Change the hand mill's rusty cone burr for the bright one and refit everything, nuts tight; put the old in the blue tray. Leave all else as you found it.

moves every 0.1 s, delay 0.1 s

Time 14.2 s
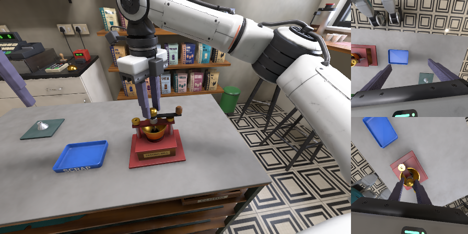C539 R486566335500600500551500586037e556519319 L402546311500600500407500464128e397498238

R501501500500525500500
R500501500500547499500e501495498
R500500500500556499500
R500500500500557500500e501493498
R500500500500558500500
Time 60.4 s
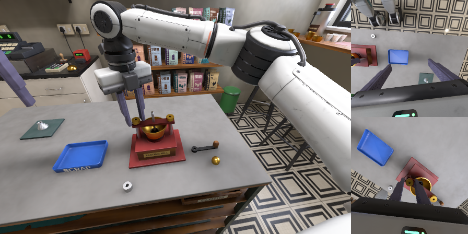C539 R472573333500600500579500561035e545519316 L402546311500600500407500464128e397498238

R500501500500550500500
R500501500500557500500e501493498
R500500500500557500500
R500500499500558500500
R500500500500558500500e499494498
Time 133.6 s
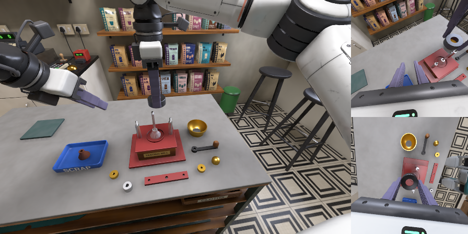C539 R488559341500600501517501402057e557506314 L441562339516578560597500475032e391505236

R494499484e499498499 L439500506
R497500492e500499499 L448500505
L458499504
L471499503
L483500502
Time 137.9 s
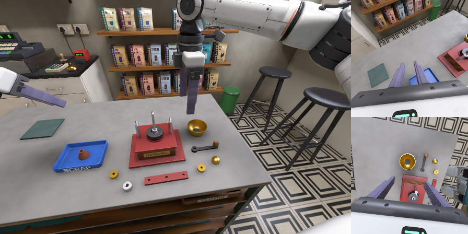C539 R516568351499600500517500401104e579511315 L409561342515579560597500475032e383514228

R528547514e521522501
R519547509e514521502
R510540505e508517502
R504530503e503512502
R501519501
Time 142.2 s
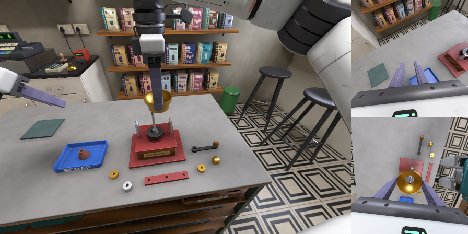C539 R489555337500600500517500401085e559503313 L409562342515579560597500475032e383514228

hold
R499500499
hold
hold
hold
R500512500
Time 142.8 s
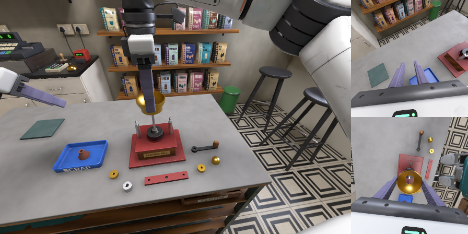C539 R486555335500600500517500401085e556503312 L409561342515579560597500475032e383514228

R499526500
R499539501e506514507
R500545500e506516508
R500539499e505516507
R500529500e503512505
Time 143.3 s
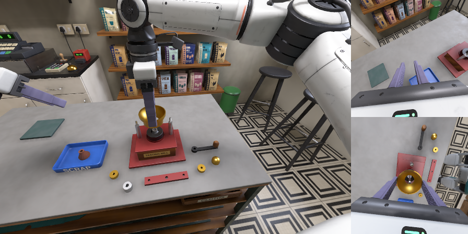C539 R486571335500600500517500401085e558510315 L409562342515579560597500475032e383514228

R500519500
R500512500
R500506500
hold
hold
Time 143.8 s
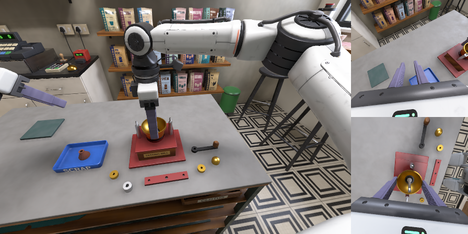C539 R486582335500600500517500401085e559514317 L409562342515579560597500475032e383514228

R500501500500500500519
hold
hold
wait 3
R500494500
R500484500
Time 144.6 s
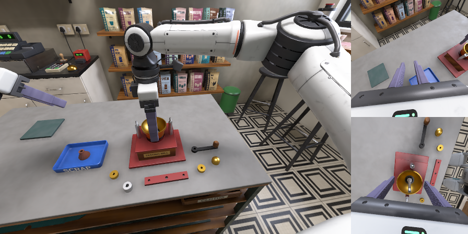C539 R486582335500600500517500401104e559514317 L409562342515579560597500475032e383514228

R500471500
R500459500
R501459496e498481491
R503470491e502483492
R508483480500500500460e511488495
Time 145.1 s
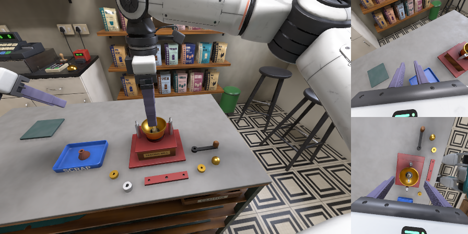C539 R486564334500600500517500401104e558507315 L409562342515579560597500475032e383514228

R514493464500500500460e521491496
R517505455500500500460e525495497
R517519453499500500460e523500499
R515533460499500500463
R512546469
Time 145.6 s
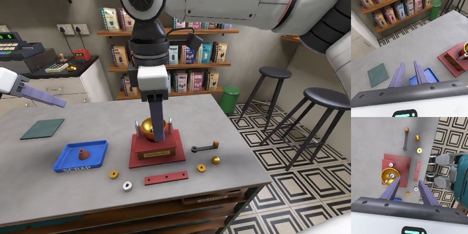C539 R494566313500600501517501402064e568503313 L409561342515579560597500475032e383514228

R508555478
R505558486e499521509
R503554492e496519508
R501544496
R501532498
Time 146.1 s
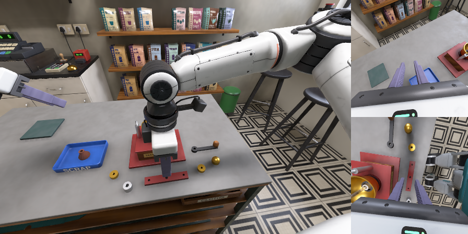C539 R497595304500600500517500401038e571513317 L409562342515579560597500475032e383514228

R501521499
R500511500
R499504500
hold
hold
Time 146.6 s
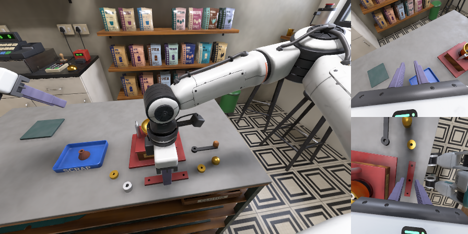C539 R498604304500600500517500401038e569518319 L409562342515579560597500475032e383514228

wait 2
R500506500
R500511500
R500512500
R500509500500500500462
R500505500
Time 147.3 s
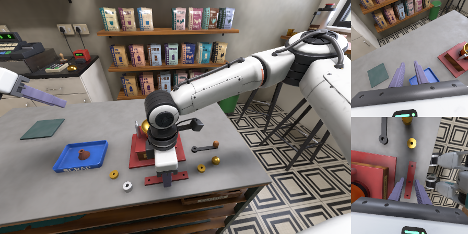C539 R498608304500600500517500402038e569520319 L409562342515579560597500475032e383514228

hold
hold
hold
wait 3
R500490500
R500477500e503487496
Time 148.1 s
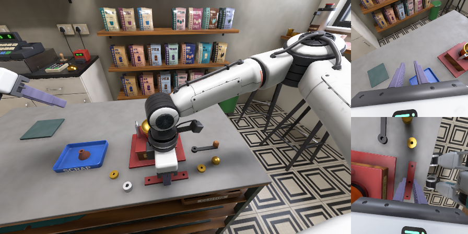C539 R498609304500600500517500401024e569521319 L409562342515579560597500475032e383514228

R499462502e504479493
R498451505e505477492
R497445510e504478491
R495445515e500481492
R492448522e495483493
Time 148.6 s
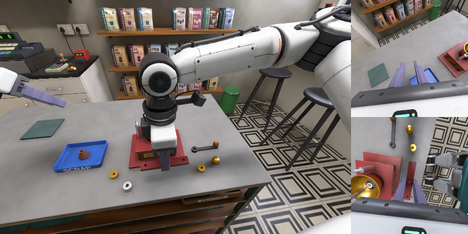C539 R497587306500600500517500401024e571511316 L409561342515579560597500475032e383514228

R489452529e489485494
R486462538e483490496
R484472543e478495499
R486483540e478499500
R489492533
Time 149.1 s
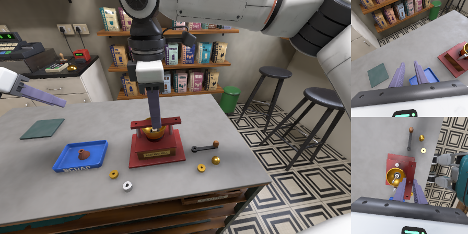C539 R490563324500600499517499402024e564504313 L409561342515579560597500475032e383514228

R492497523
R495499515
R497500508
R499500502
hold
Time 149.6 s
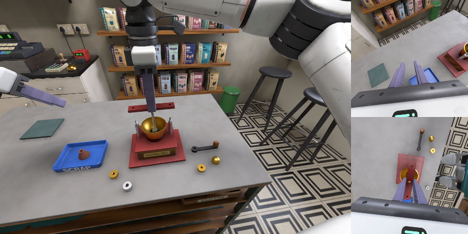C539 R486561335500600500517500402024e557505314 L409561342515579560597500475032e383514228

hold
hold
R500504500
R500508500
R500510500
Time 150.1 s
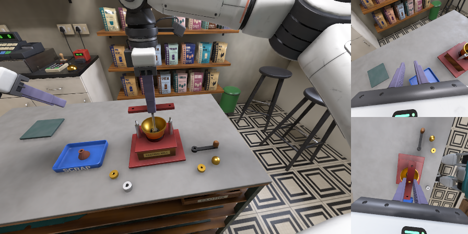C539 R486562335500600500517500401024e558506314 L409561342515579560597500475032e383514228

R500509500
R500507500
R500506500
R500504500
hold
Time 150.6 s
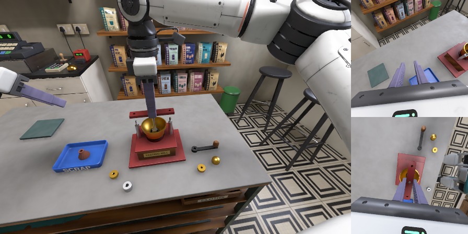C539 R486567335500600500517500402024e558508315 L409561342515579560597500475032e383514228

hold
hold
R500507500
R500514500
R500515500e501503502
R500512500
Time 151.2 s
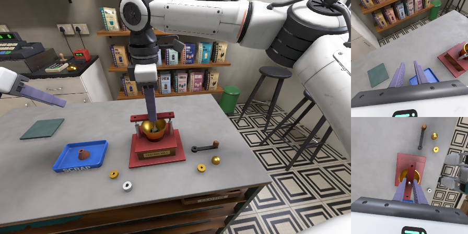C539 R486571335500600500517500401024e558510316 L409561342515579560597500475032e383514228

R501512499
R500512500
R500507500
hold
hold
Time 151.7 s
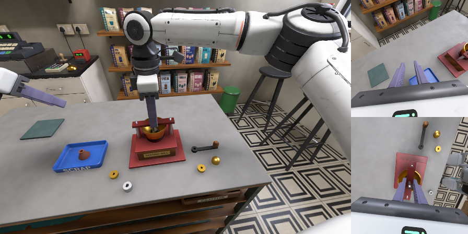C539 R486577335500600500517500401024e559512317 L409562342515579560597500475032e383514228

R500500500500500500514
hold
hold
hold
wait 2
R500495500
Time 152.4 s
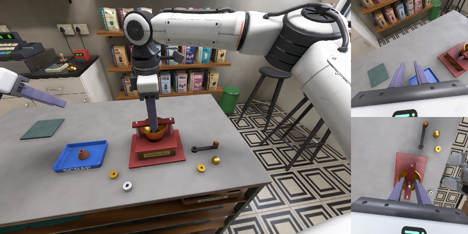C539 R486577335500600500517500401038e559512317 L409562342515579560597500475032e383514228

R500485500
R500474500500498500500
R499466499500494500500e495485493
R494470495500485499500e489487493
R486481487500471499500e485495496
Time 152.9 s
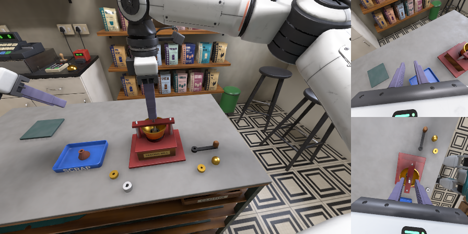C539 R486564335500600500524500403038e558508315 L409562342515579560597500475032e383514228

R475493477500461500500e480499497
R465502468500457500500e472502496
R461511463500454500500e467507496
R460521463500452500500e467512496
R464531467500450500500e469518498
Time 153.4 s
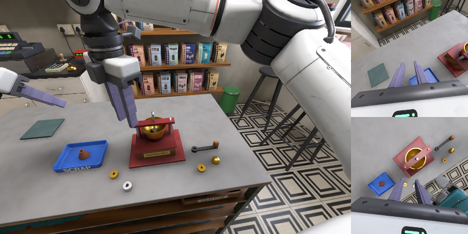C539 R469564319501600500586500449038e545507312 L409562342515579560597500475032e383514229

R470540473500450501500e474523500
R477548479499450501500e481528502
R484553485499450500500e485531503
R490550491500452501500e491528504
R495542495500454501500
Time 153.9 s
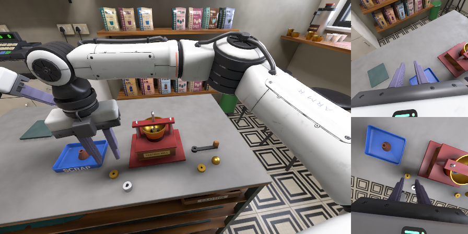C539 R456589306501600500591499541038e531521312 L409561342515579560597500475032e383514228

R498531498500457501500
R499520499500460500500
R500511500500470500500
R500504500500486500500
hold
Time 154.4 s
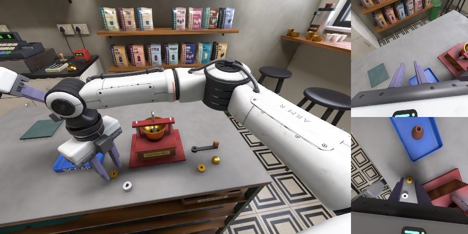C539 R455602305500600500546500589038e529531313 L409561342515579560597500475032e383514228

hold
hold
hold
R500507500e500500500
R499514500
R499515500
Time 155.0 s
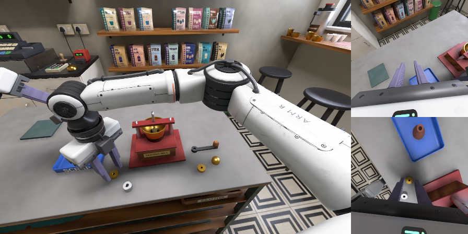C539 R455604305500600500544500590038e529532313 L409562342515579560597500475032e383514228

R500512500500500500462
R500506500
hold
hold
hold
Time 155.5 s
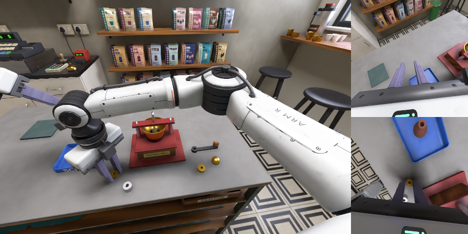C539 R455608305500600500544500590025e529534313 L409562342515579560597500475032e383514228

hold
R500488500
R501475501500501500500
R503459504500502500500
R505448508e506472498
R510444516500502500500e510469498
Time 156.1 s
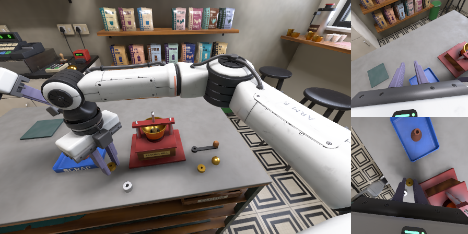C539 R455595307500600500545500589025e530529313 L409562342515579560597500475032e383514228

R516447524500503500500
R522455533
R526466540500502500500
R526480538500503499500
R522490532500502499500
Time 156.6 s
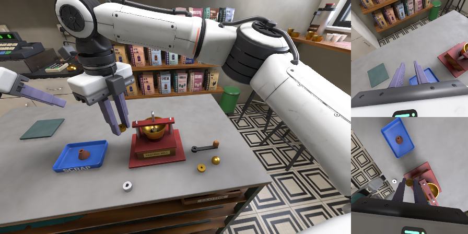C539 R466570323499600500549500587025e539517314 L409561342515579560597500475032e383514228

R515496524e511497502
R509499515500501500500
R505500507
hold
hold
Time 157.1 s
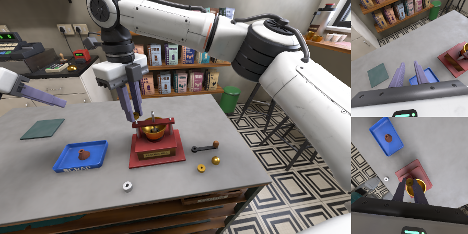C539 R472569333500600499551501586025e544516316 L409562342515579560597500475032e383514228

hold
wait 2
R499505500
R499510500
R500511500
R501509500
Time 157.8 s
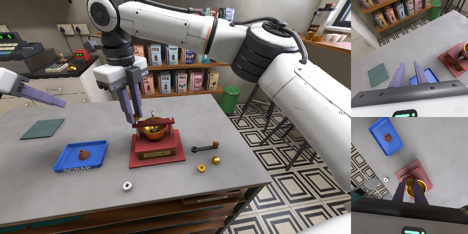C539 R472571333500600500550500586025e544518316 L409562342515579560597500475032e383514228

R500506500
hold
hold
R500501500500525500500
R500501500500549500500e500495499
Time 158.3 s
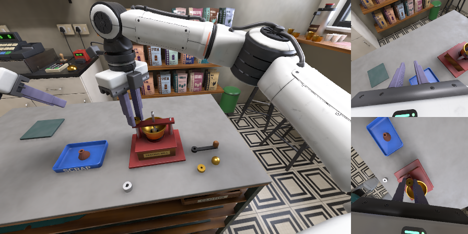C539 R472573333500600500551500586025e544519317 L409562342515579560597500475032e383514228

R500501500500557500500
R500501500500558500500e500493498
R499501500500558500500
R499501500500558500500
R499501500500558500500e500493498
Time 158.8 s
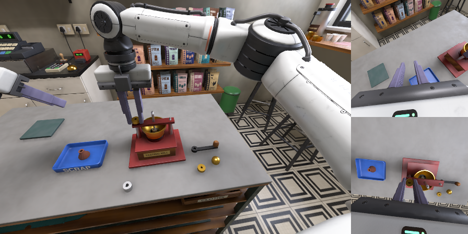C539 R472573333500600500600500501025e545516316 L409561342515579560597500475032e383514228

R499501500500558500500
R499501500500558500500
R499501500500558500500e499493497
R499501500500558500500
R499501500500558500500e498492497
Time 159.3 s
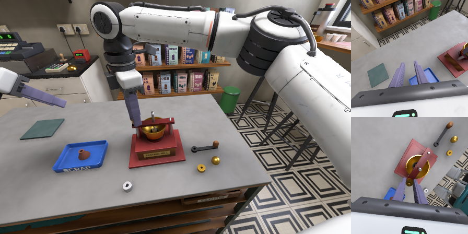C539 R472573333500600500545500411025e545512314 L409562342515579560597500475032e383514228

R499501500500557500500
R499501500500557500500e498492496
R499501500500558500500
R500501500500558500500
R500501500500558500500e498490495
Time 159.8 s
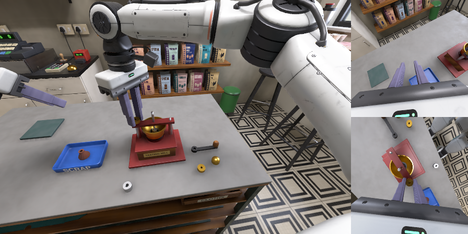C539 R472573333500600501441500420025e545508313 L409561342515579560597500475032e383514228

R500501500500558500500
R500501500500558500500
R500501500500558500500e498491494
R500501500500558500500
R500501500500558500500e497490494
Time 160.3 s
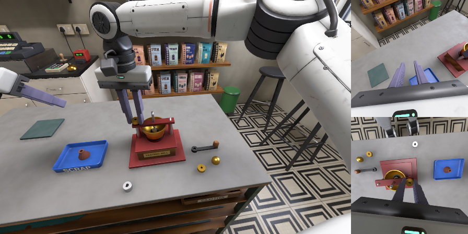C539 R472573333500600500402500517025e544503310 L409561342515579560597500475032e383514228

R500501500500558500500
R500501500500554500510e497490493
R500501500500533500500
R500501500500511500500
hold
